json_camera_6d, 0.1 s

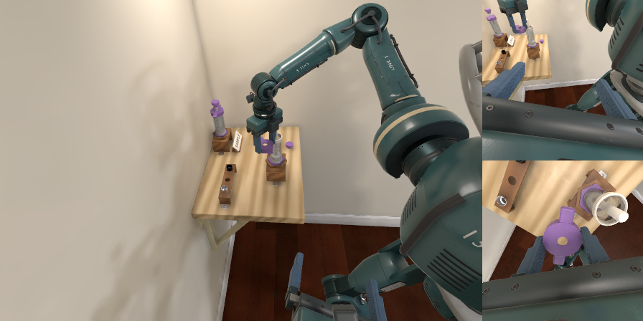R 79 -51 848, 8 72 69, 75 -50 44, 54. L 154 190 428, 29 -43 86, 94 30 -17, 110. Base. Camera 751, -10 -72 -68
{"right": {"position": [0.079, -0.051, 0.848], "rotation": [-0.656, -0.483, 0.580, 0.751, -0.496, 0.437], "gripper": 0.054}, "left": {"position": [0.154, 0.190, 0.428], "rotation": [0.181, -0.853, -0.489, 0.939, 0.298, -0.171], "gripper": 0.110}, "base": [0.000, 0.000, 0.000]}

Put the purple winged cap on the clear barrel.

{"right": {"position": [0.094, -0.100, 0.838], "rotation": [-0.376, -0.617, 0.692, 0.923, -0.313, 0.222], "gripper": 0.046}, "left": {"position": [0.154, 0.190, 0.428], "rotation": [0.182, -0.853, -0.489, 0.939, 0.298, -0.171], "gripper": 0.110}, "base": [0.000, 0.000, 0.000]}
